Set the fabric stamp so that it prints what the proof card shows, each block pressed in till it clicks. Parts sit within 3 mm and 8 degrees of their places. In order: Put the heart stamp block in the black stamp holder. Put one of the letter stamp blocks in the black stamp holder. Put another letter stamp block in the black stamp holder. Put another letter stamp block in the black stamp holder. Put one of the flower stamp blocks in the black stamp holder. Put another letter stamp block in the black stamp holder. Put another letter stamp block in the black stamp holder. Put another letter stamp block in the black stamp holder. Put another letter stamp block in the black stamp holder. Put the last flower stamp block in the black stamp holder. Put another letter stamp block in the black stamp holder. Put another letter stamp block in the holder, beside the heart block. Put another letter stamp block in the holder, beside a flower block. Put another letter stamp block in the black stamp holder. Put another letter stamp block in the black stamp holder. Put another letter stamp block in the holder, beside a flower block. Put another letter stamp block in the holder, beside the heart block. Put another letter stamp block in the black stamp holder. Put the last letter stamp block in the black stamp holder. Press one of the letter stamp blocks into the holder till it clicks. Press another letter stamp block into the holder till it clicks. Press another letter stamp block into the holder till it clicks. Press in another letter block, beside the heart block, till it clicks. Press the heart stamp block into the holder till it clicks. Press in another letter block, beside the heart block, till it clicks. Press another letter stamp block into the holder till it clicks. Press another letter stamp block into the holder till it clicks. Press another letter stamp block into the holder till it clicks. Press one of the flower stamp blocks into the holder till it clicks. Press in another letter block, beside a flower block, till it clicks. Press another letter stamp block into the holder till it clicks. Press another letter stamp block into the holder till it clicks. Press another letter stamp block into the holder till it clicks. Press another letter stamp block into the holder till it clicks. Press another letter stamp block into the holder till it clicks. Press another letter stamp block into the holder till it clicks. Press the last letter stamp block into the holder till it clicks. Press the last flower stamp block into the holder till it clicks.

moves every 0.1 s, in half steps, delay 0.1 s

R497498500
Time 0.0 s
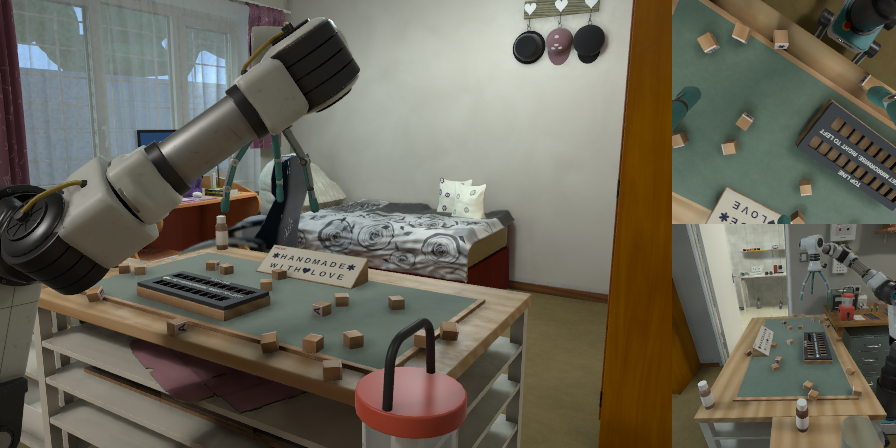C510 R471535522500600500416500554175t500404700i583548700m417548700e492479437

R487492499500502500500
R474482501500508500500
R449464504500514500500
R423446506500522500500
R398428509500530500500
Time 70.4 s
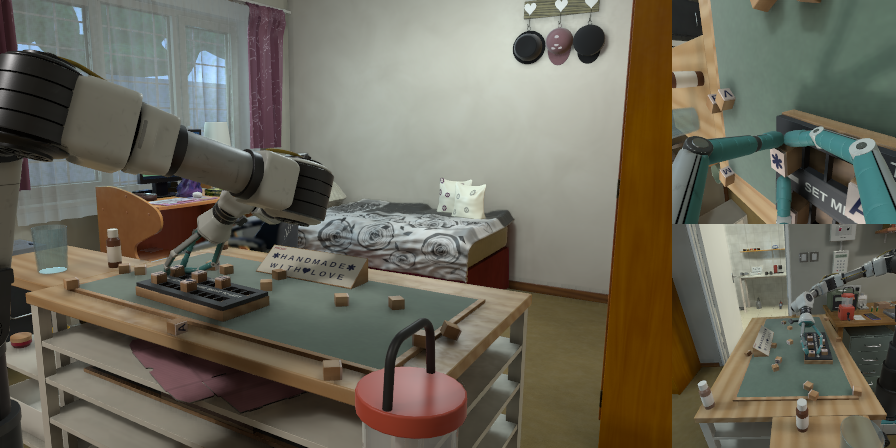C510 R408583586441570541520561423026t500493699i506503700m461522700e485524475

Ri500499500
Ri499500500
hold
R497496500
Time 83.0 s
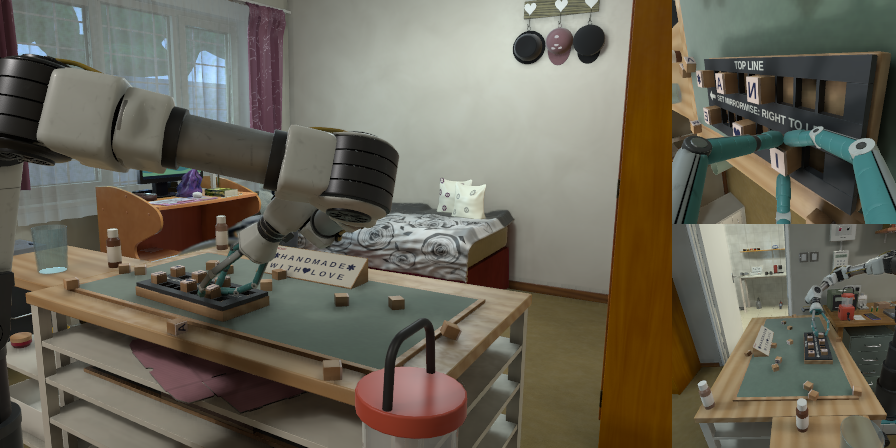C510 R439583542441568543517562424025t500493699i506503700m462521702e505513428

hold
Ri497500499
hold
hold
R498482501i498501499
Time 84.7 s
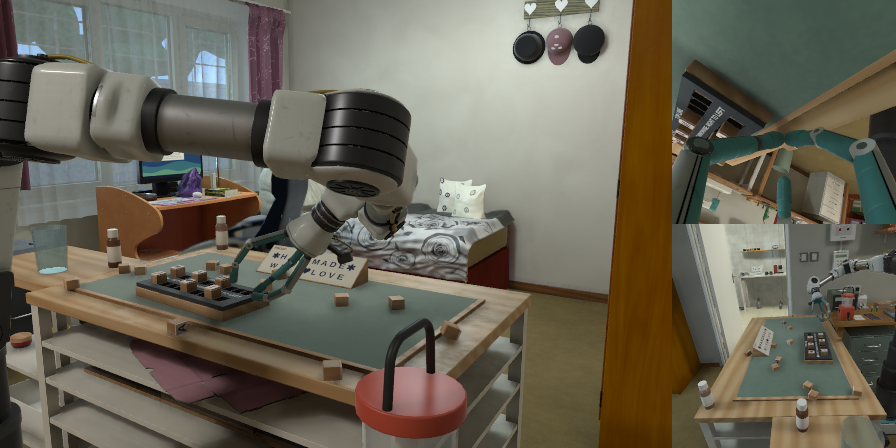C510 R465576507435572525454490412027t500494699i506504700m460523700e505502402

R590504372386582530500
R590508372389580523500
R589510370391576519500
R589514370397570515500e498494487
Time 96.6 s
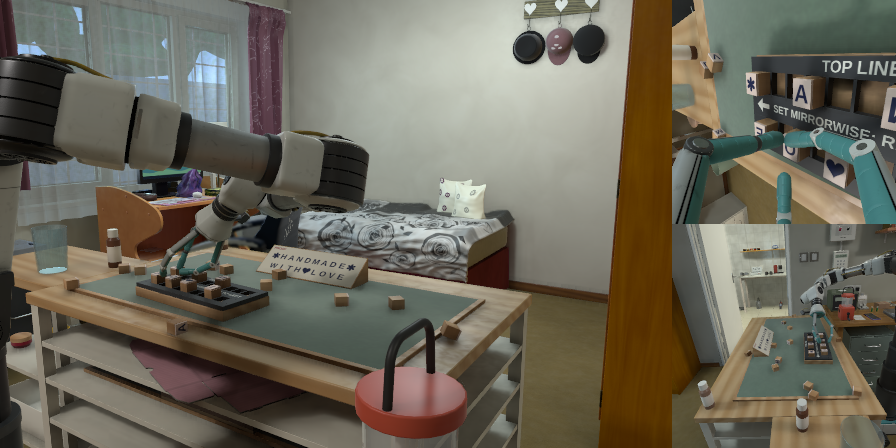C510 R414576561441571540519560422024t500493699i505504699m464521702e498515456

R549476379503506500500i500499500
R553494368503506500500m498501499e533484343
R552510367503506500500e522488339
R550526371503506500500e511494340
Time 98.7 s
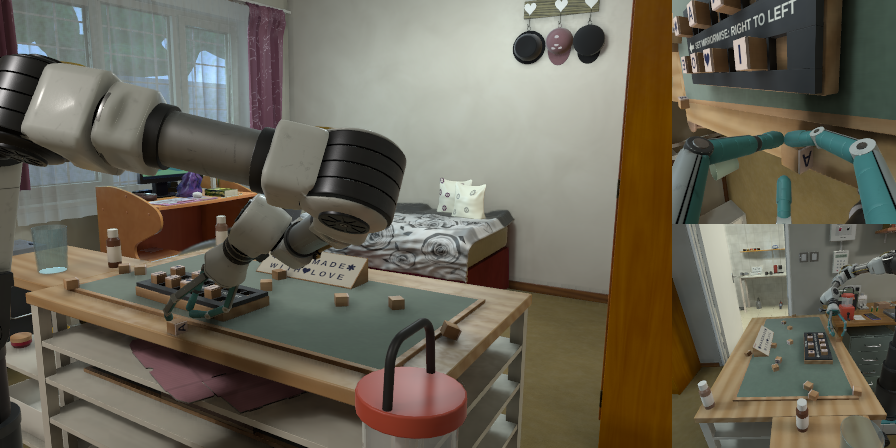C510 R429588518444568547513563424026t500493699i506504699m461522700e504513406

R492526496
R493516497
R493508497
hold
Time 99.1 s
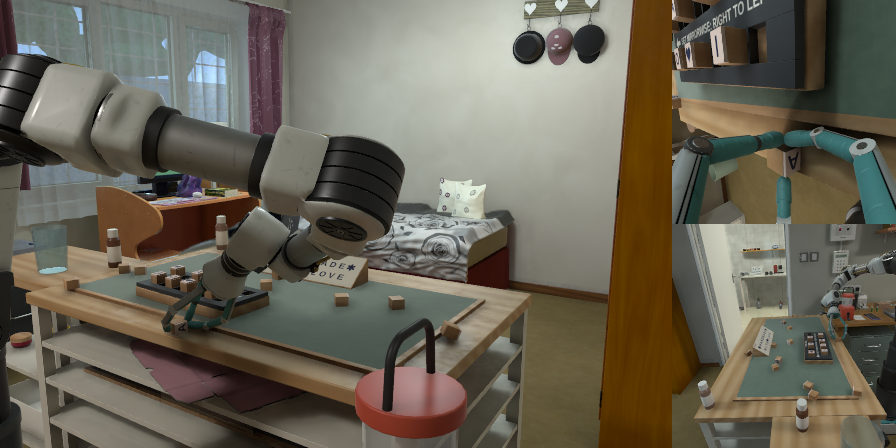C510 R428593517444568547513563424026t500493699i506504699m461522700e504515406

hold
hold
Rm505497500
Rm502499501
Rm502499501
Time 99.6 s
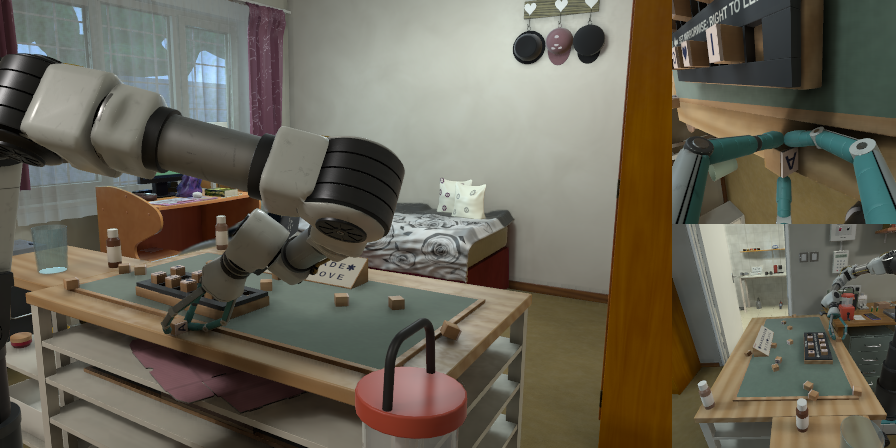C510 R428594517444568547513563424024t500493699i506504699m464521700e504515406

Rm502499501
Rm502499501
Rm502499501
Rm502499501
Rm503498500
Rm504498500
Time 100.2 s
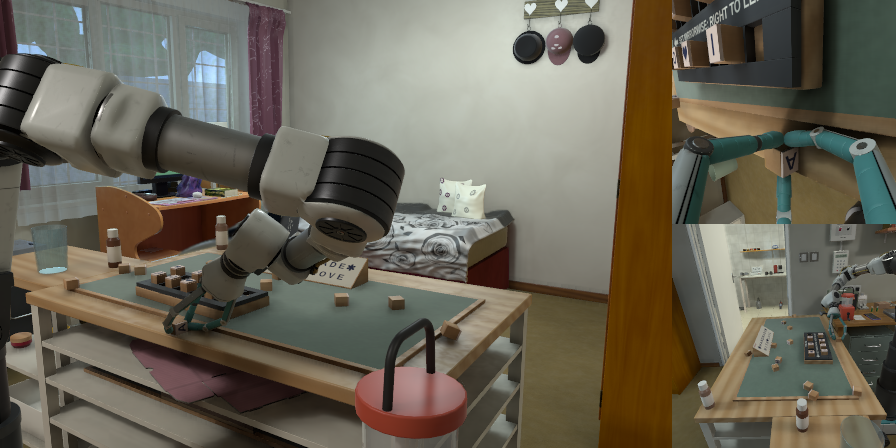C510 R428594517444568547513563424022t500493699i506504699m466520702e504515406

Rm504498500
hold
Rm503498500
hold
hold
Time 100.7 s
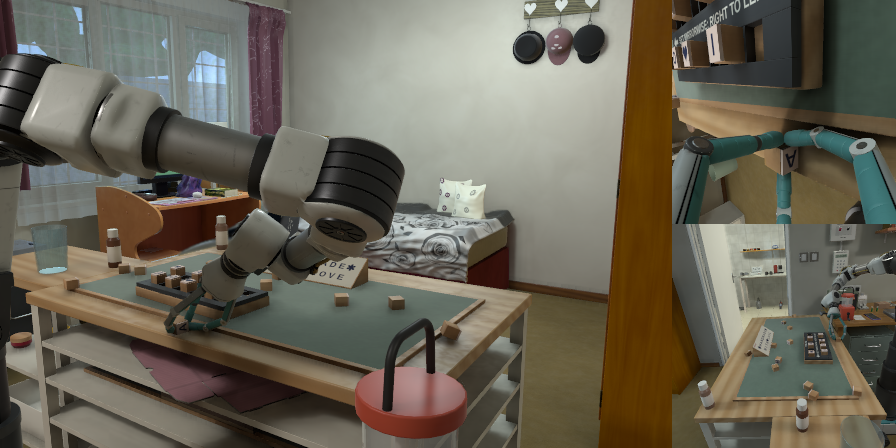C510 R428594517444568547513563424020t500493699i506503700m469518702e504515406

R497482500498502501500t500501500i498499500
R496466501495506503500t500502500
R499446506480522514500
R500438510463540527500
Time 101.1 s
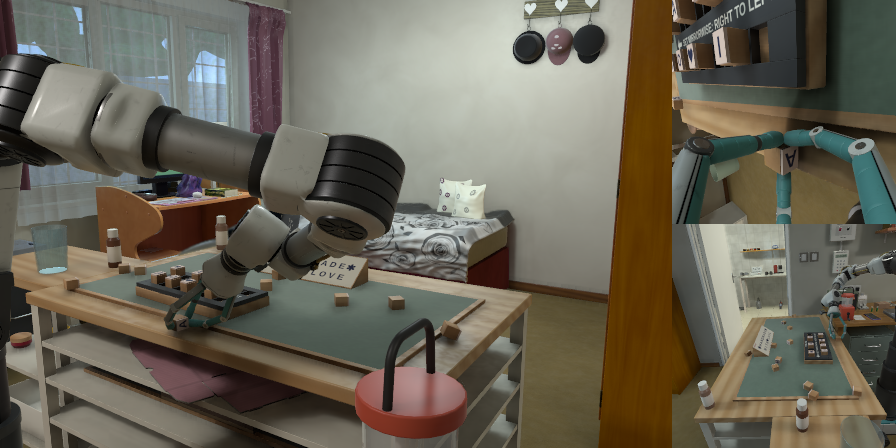C510 R428591517444568547511563423020t500493700i506503700m469518702e504514406

R505432521442562539500
R507434530429576548500e512462531
R508440539420588553500
R510448542416594555500
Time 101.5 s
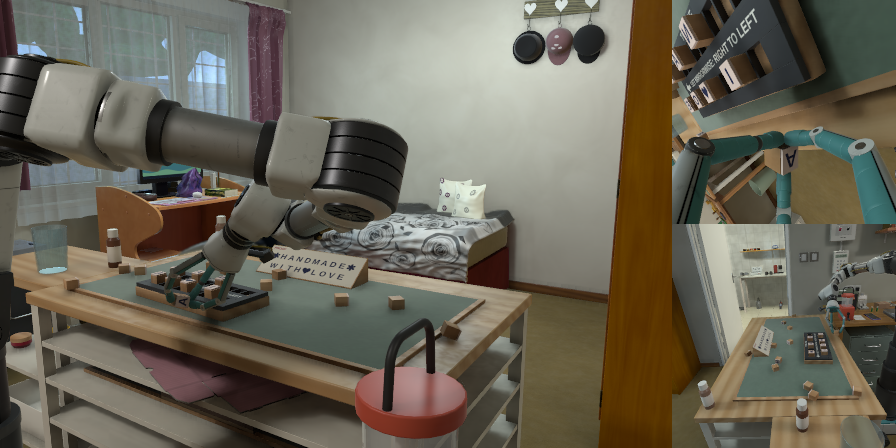C510 R430581520445571544474536410020t500494700i506503700m469518702e505510409

R513456545415598553500
R514464547416598551500
R513468550417600549500
R513472550416602548500
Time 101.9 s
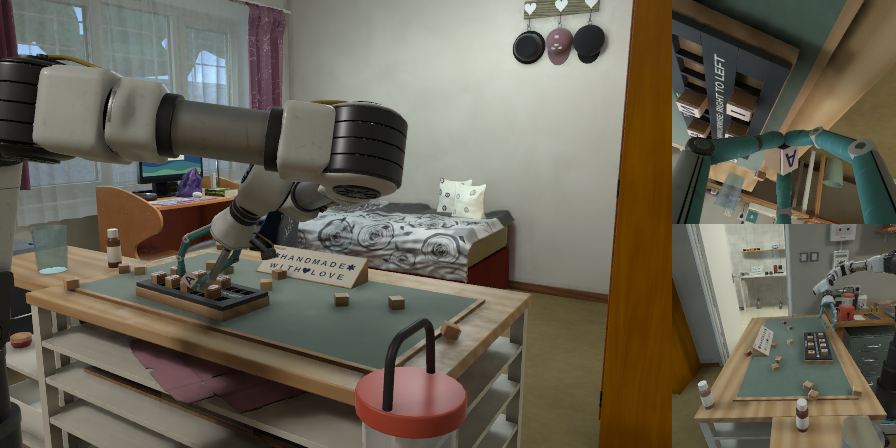C510 R432575526446575539428484432020t500494700i506503700m469518702e507505418

R514476551418604547500e501468560
R514480551417606545500e499464564
R517482554418606544500e498462563
R518486556419606541500
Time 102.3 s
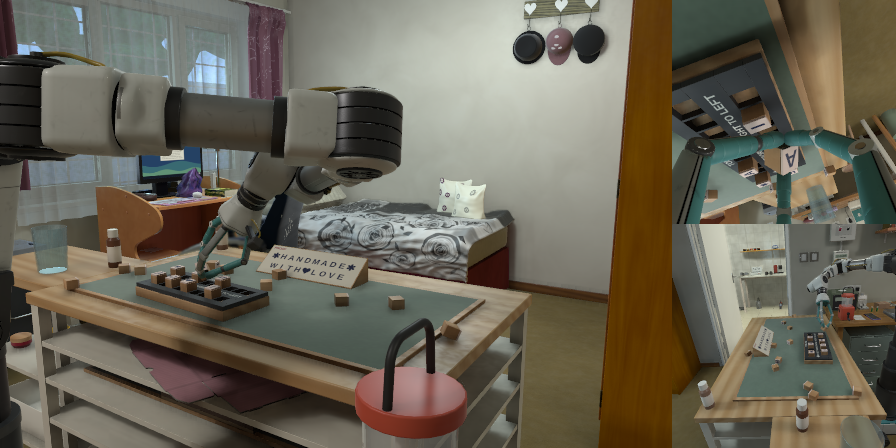C510 R435572534448578534416446493020t500494700i506503700m469518702e507500428

R519490560420608540500
R521492564421608537500
R519498565427602532500
R521504564435590527500t500500499i500500499
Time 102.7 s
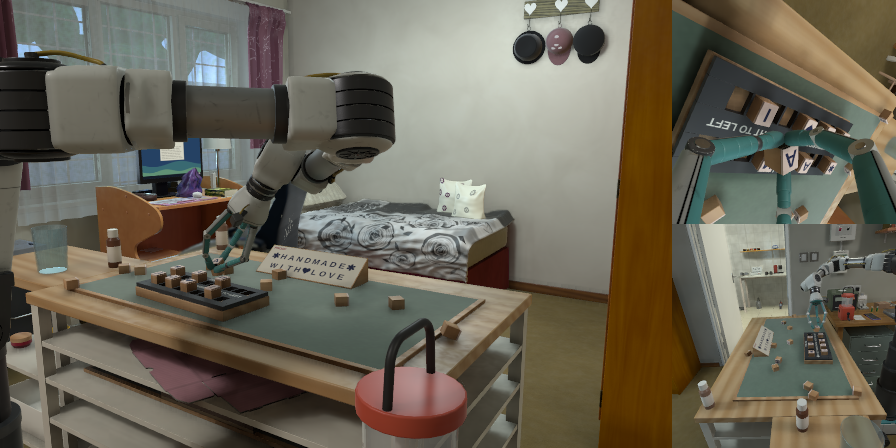C510 R438571543449581529444443560020t500494700i506503700m469518702e506494439

R514514551452568519500
R510518535469546512500
R503518518i499500500
R500510507494512502500t500501500i498500500
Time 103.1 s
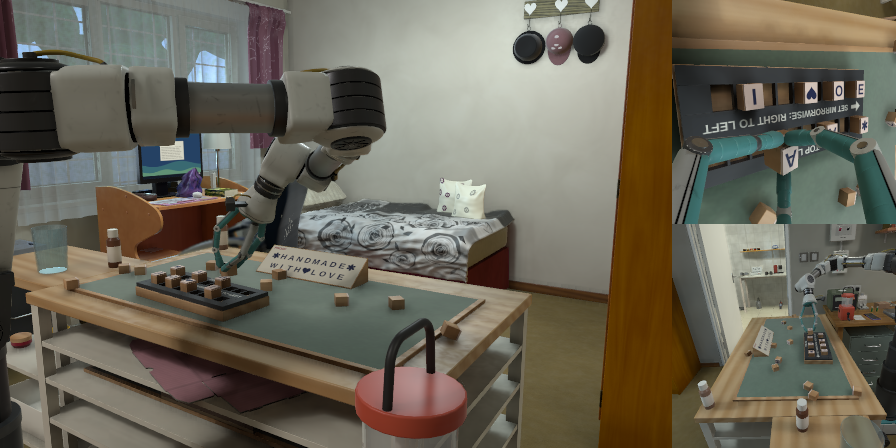C510 R441574551450583526477459588020t500493699i506503699m469518702e503492449

R498504501498504501500i497500500
hold
hold
hold
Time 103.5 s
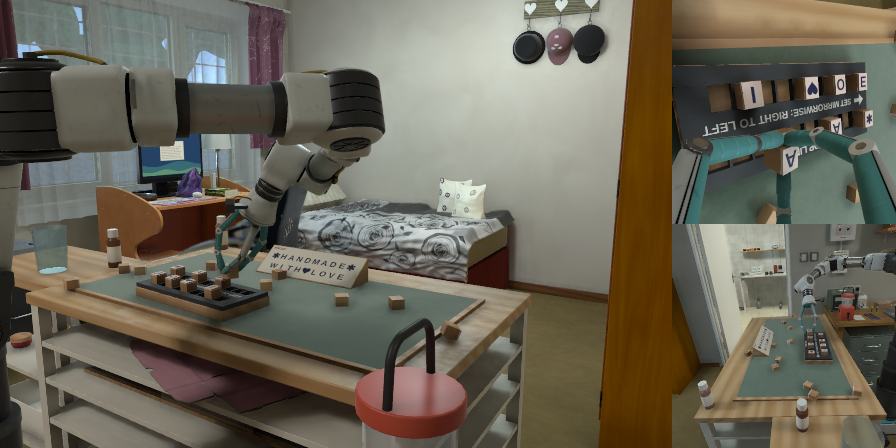C510 R441575551450583526480460589020t500493699i506503700m469518702e503492450

R497506500
R497516500503500500500
R496524498
R498526497
R496522498
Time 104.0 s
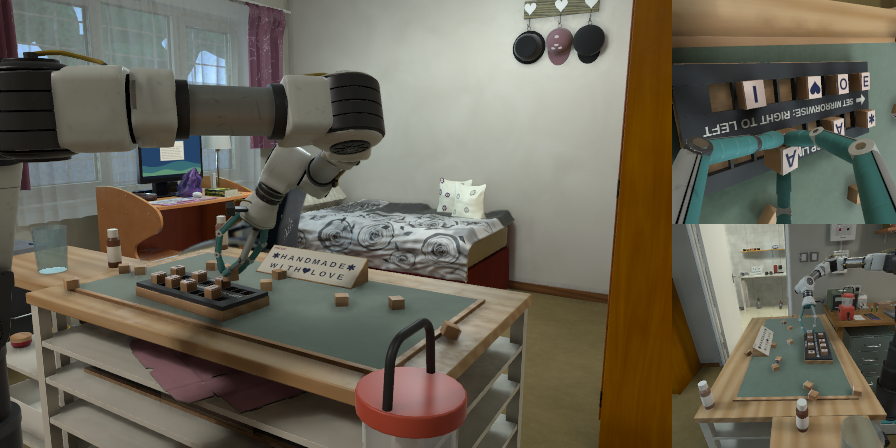C510 R441577552450583526480459589020t500493699i506503700m469518702e503494450

R496516498
R494510502
R492506503
R496502505
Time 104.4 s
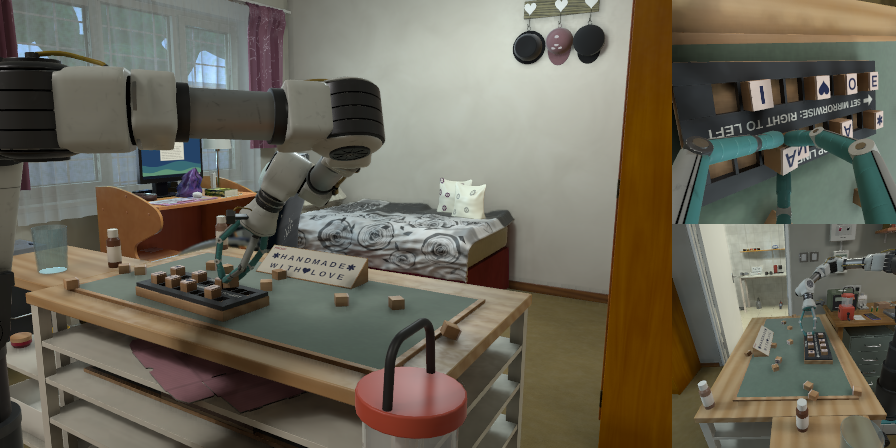C510 R441580551450582527480459589020t500493699i506503700m469518702e503495450

R498502504
R499506498511500502500
R500510493523500505500
R501518484537500510500
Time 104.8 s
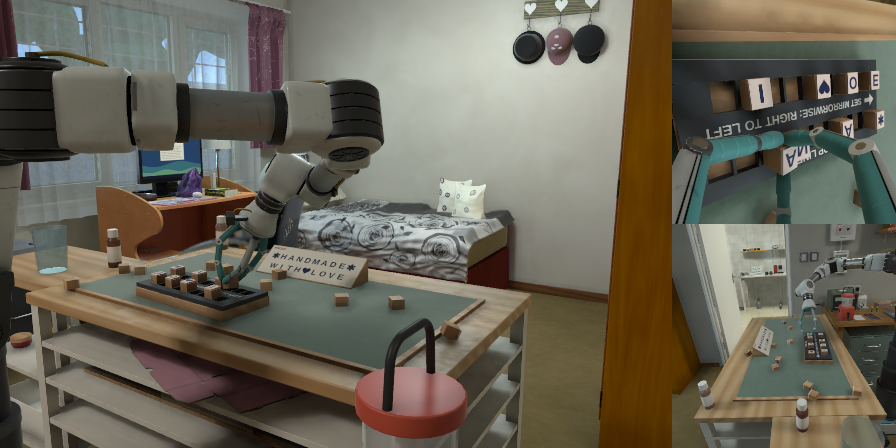C510 R441581552450582527480458589020t500493699i506503700m469517702e503496451

R504518482543500511500t500501500i500500499
R504516485534500510500
Rt500502500i500501499
Ri499501500
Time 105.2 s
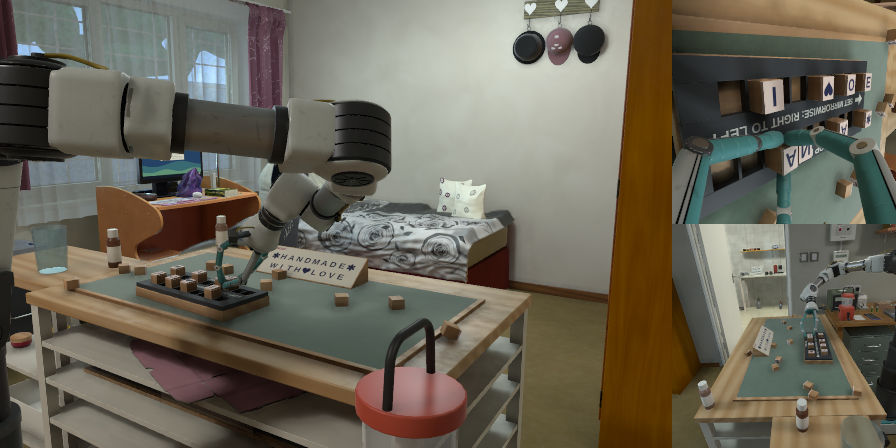C510 R442583551446573542482441579020t500493700i506503699m469518702e505504439

Ri498501500
Ri497500501
hold
Rt500499500i499499500m495503501
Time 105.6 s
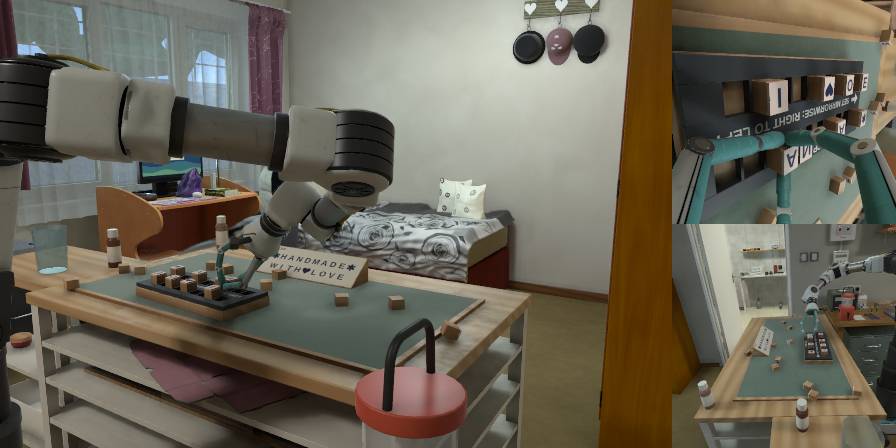C510 R442583550445570545483438577020t500494700i506504700m469518702e505506436

Ri500499499
Rt500500499i501499499m495503500
Rt500500499i500500499
hold
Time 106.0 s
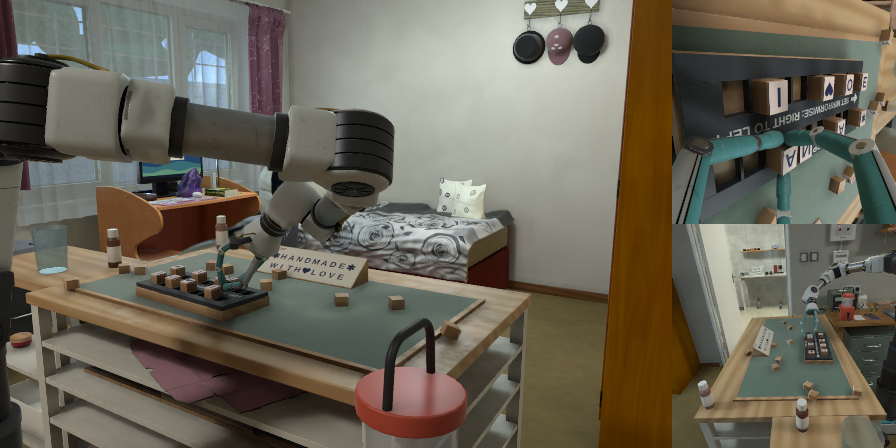C510 R442583551445570545483438576024t500493700i506503700m464520703e505506436

Rt500501500i499500500
Rt500502501
R497498500
hold
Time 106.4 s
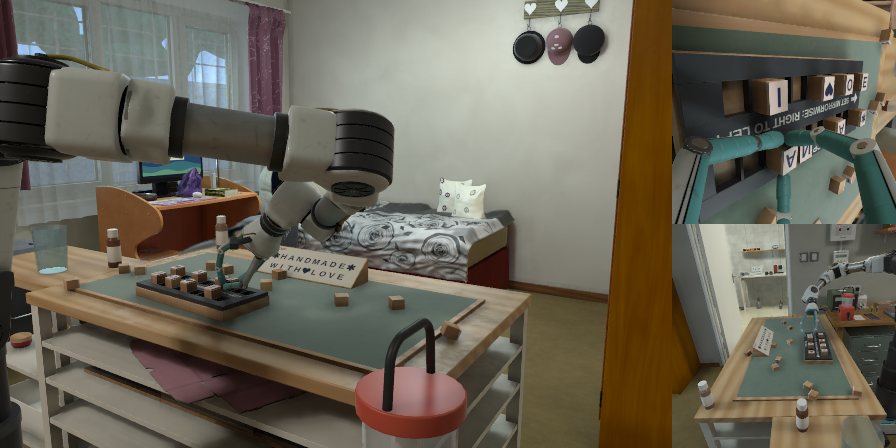C510 R442583551445570545483438577024t500493699i506504700m463521702e505506436

hold
R496484498t500500499
R497468495499500498500t500499499
R517454493498496494500t500498500
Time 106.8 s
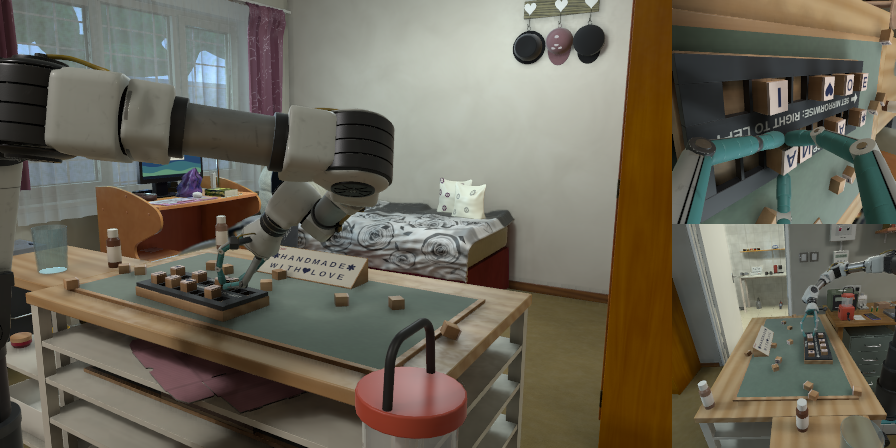C510 R442583550445570545483438577024t500494700i506504700m463521702e506506436

R543452489498490487500t500499500m498501499
R583460485496478478500t500501500
R612470481495468469500m498501499
R634478481492456461500m498501499
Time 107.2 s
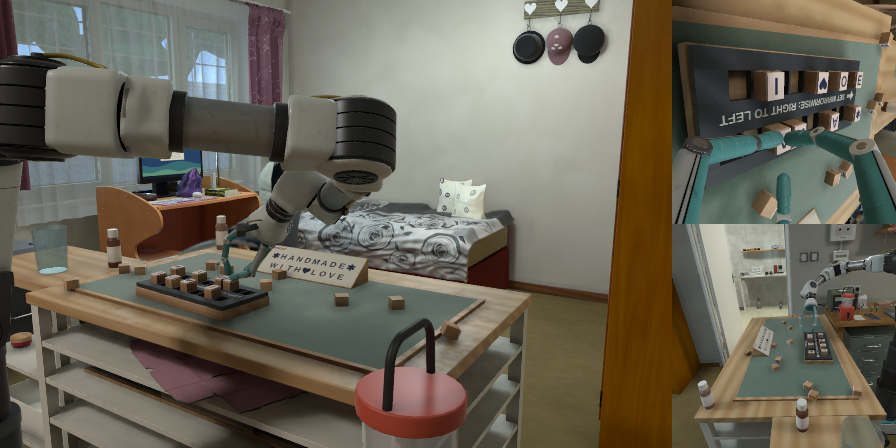C510 R447577549447573542477440576026t500493700i506504700m462522702e506502435

R642486479490448455500m498501499e497454537
R645490480486442453500m499501499e492454555
R645496480485440454500m500500499
R644502481481440460500m501500499
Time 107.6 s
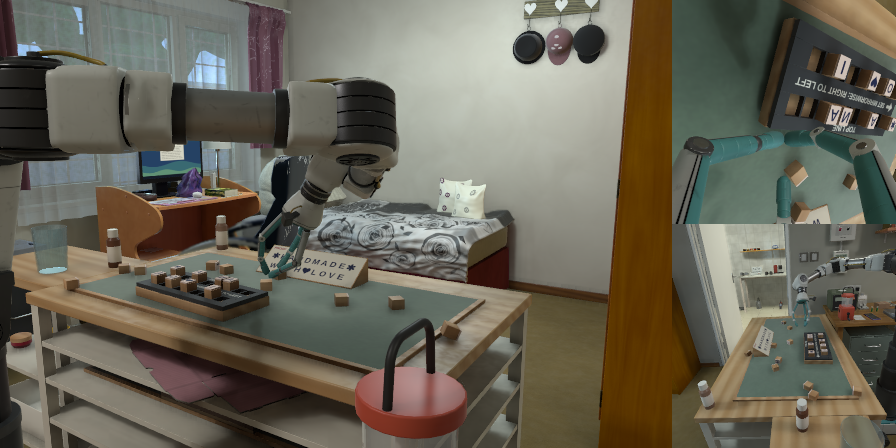C510 R470575545455585527446451568027t500493699i506504700m460523700e506495439

R641508480482442464500
R629514481482450471500m501500500
R613518483486460478500
R587520484490472485500
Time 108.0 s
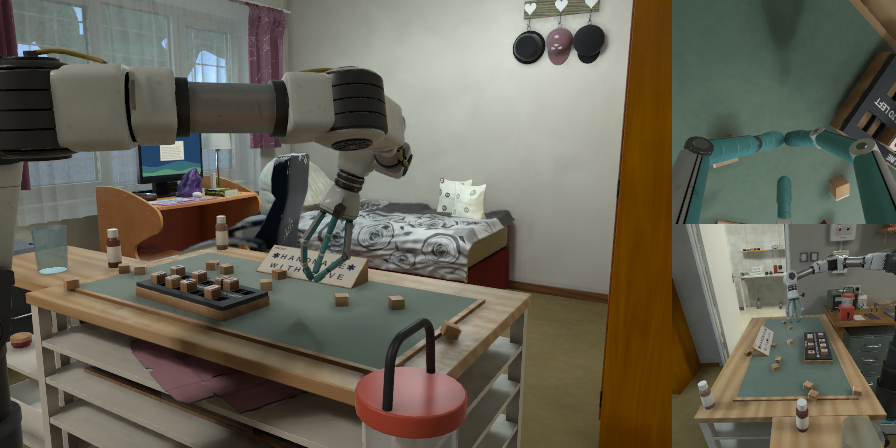C510 R493577541468594506420469551026t500493699i506504700m461523700e503492449

R561520489493480490500
R534514493
hold
hold
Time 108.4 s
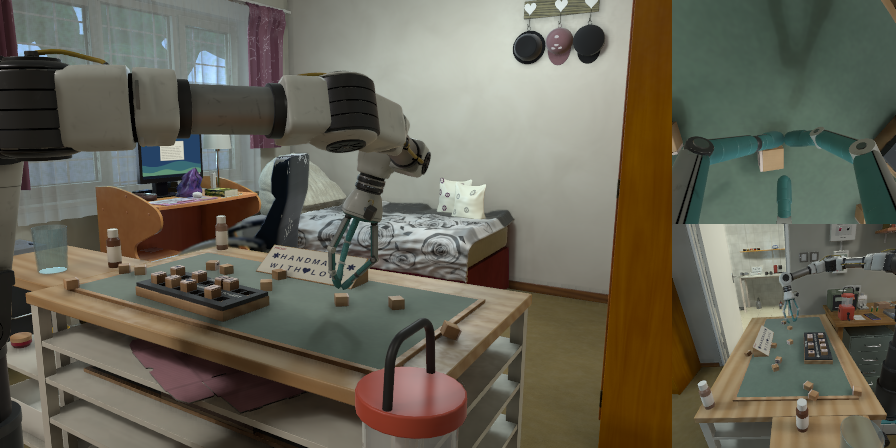C510 R505581539473596498412476541026t500493699i506504700m462522700e501493455

hold
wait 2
R496504508499502498500
R494512519499504498500
R493524527
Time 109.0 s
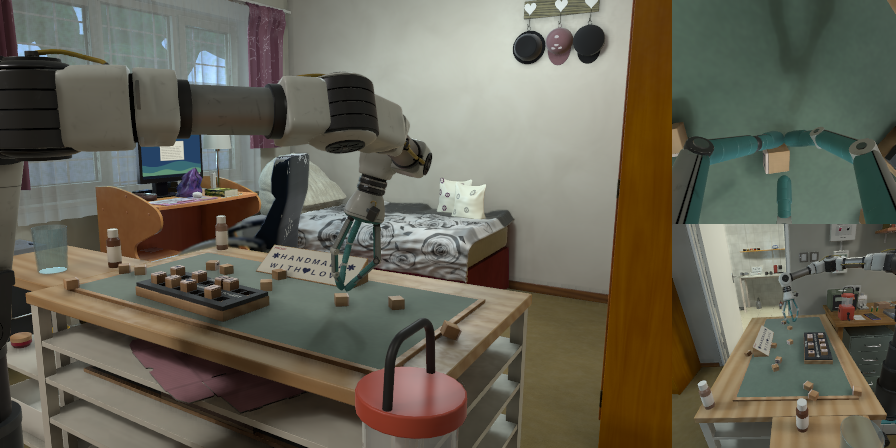C510 R506581539474597497411477540026t500493699i506504700m462523700e501493456

R493532527499504498500
R494534522
R495534511
R496530505
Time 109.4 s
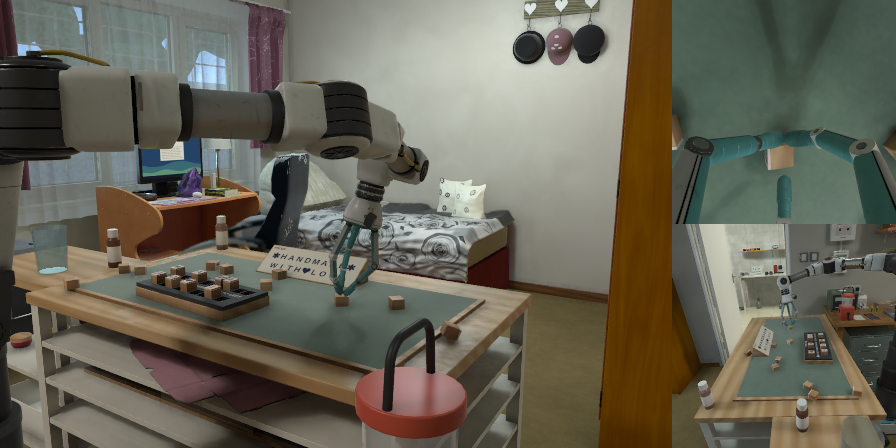C510 R506586543475597497412478542026t500493699i506504700m462523700e499496461

R495526503
R497516502
hold
hold
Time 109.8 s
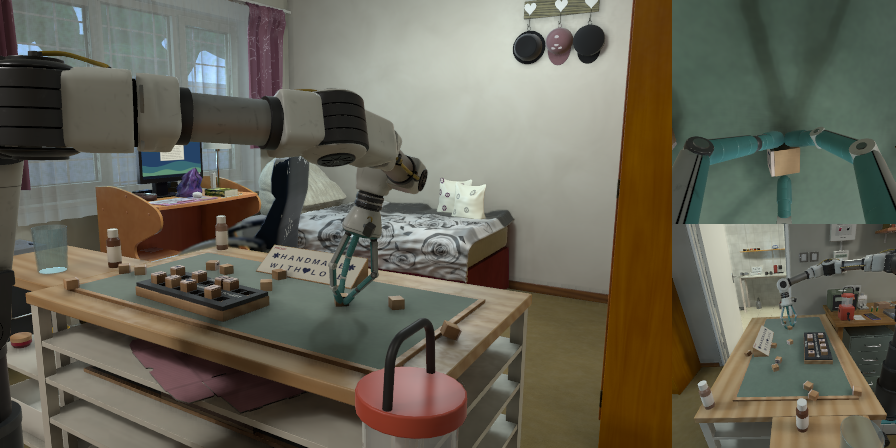C510 R506591544475597497412478542026t500493699i506504700m462523700e498498463

hold
hold
Rm504498500
Rm502499501
Rm502499501
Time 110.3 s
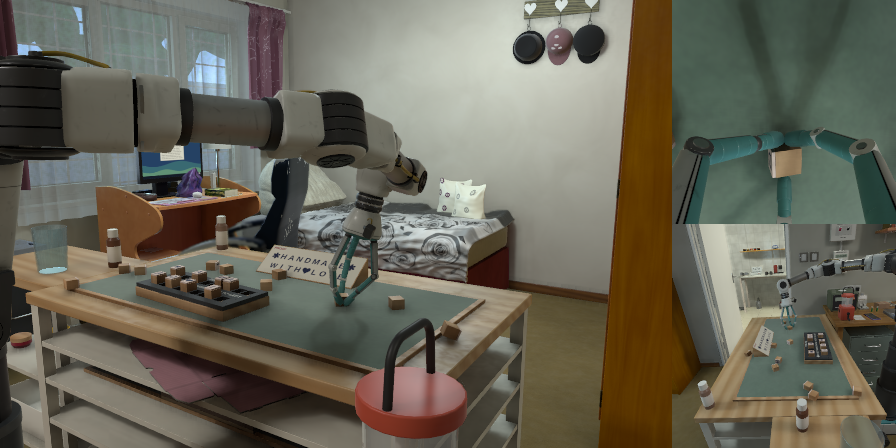C510 R506591544475597497412478542024t500493699i506504700m463522700e498499463

Rm502499501
Rm502499501
Rm502498501
Rm502498501
Rm503498500
Rm504498500
Rm504498500
Rm504498500
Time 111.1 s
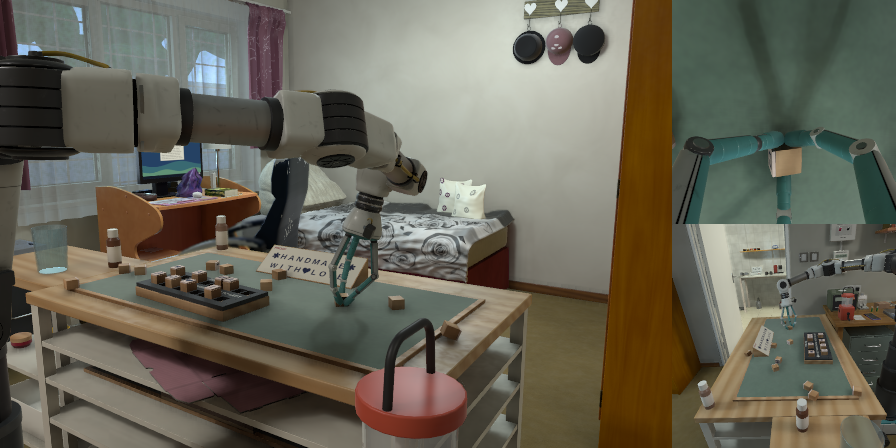C510 R506591544475597497412478542020t500493700i506504700m468518702e498499463

Rm504498500
hold
Rt500501500i499499499
R496496498i498499499
R496484498t500502500
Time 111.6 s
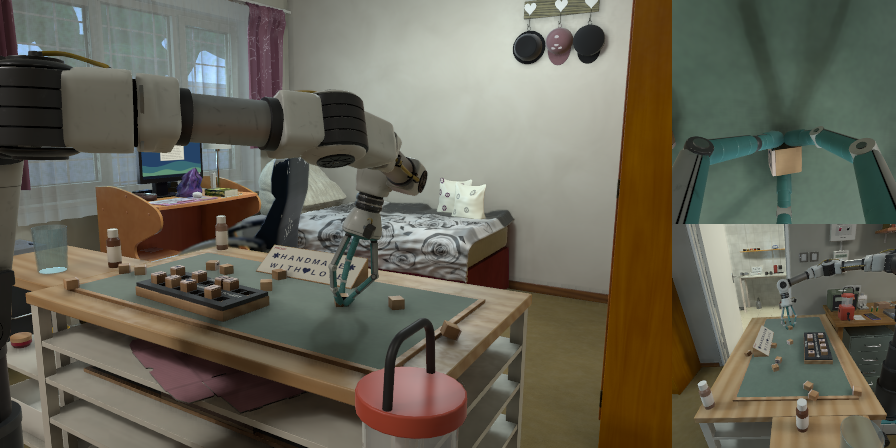C510 R506591544475597497412478542020t500493700i506503699m469518702e498499463

R496470498500502500500t500502499i497500499
R495460486502514499500
R491458474502528499500
R488468452504550499500
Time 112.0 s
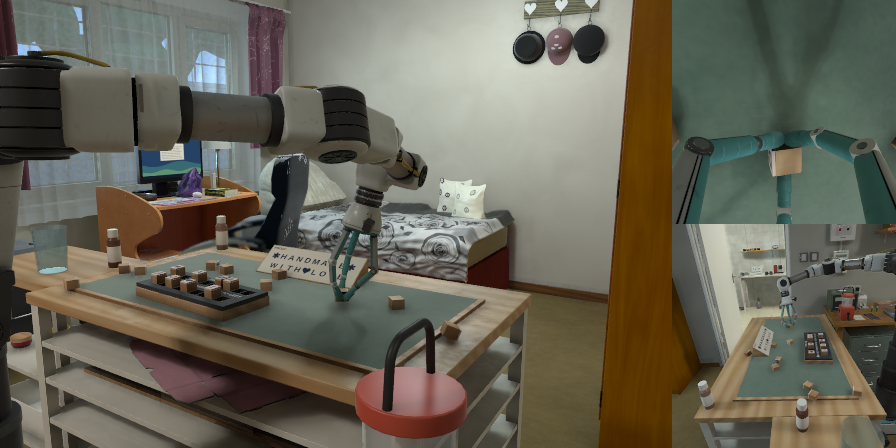C510 R506588544475597498413478545019t500494699i506504699m469518702e499497462

R486484439506564501500
R485508437505570504500
R486524446503562505500e522502410
R489534464503544505500
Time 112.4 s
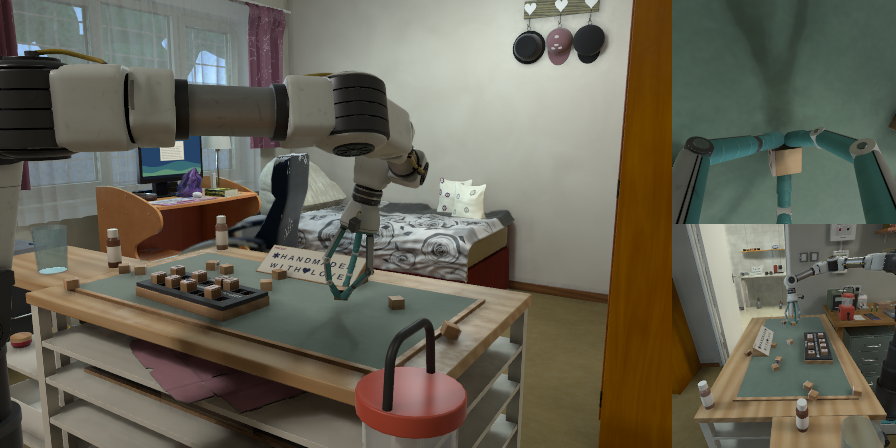C510 R504586536476597509432477569019t500494699i506504699m469518702e504494446

R492536481
R494526492501510502500
R496514498
hold
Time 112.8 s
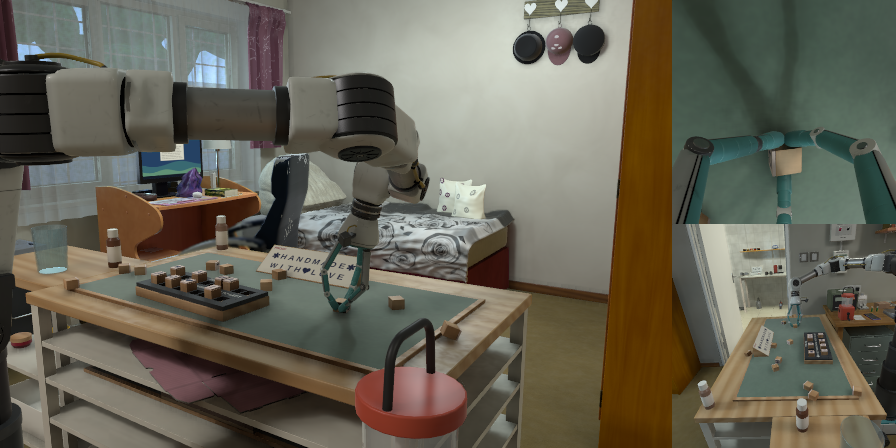C510 R504591533476596513443475578019t500494699i506504699m469518702e506495439

hold
hold
Rt500499500i500499500m495503500
Rt500499501i500499501
Ri500498501m494503501
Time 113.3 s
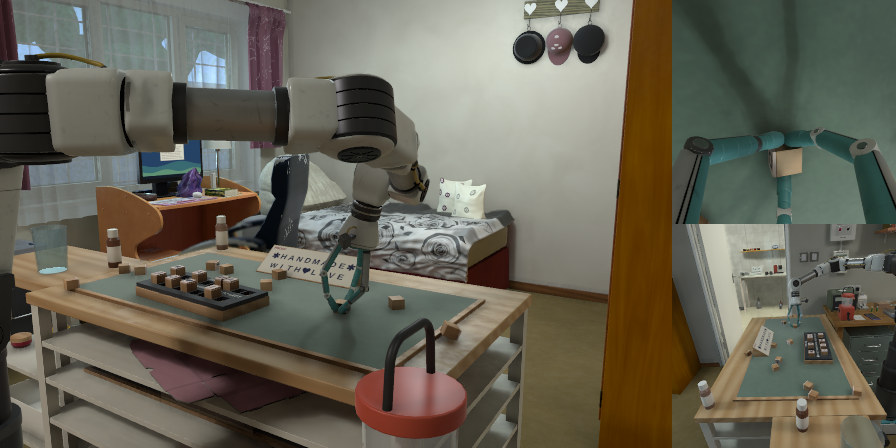C510 R504592533476596513443475578021t500493699i506503699m467519702e506495439

Ri500499500m497502499
Ri500500499m498501499
Rt500501499m498501499
Rm498501499
Rm498501499
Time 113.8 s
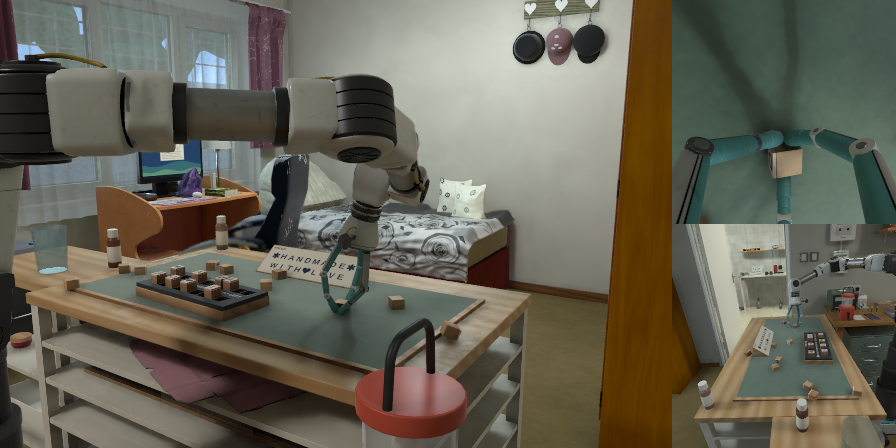C510 R504592533476596513443475578025t500493700i506503699m462522702e506495439

Rm498501499
Rm499500499
Rm500500499
Rm501499499
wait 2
R495484496e501492502
R494470495e501482494
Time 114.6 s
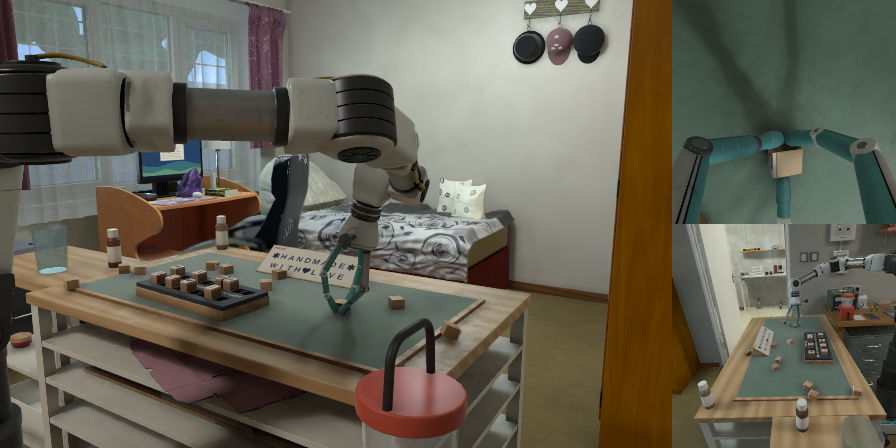C510 R504592533476596513443475578026t500493699i506503699m461522699e506495439

R495458493503500508500
R498454494507500517500
R503460490512498531500
R508464487516498543500
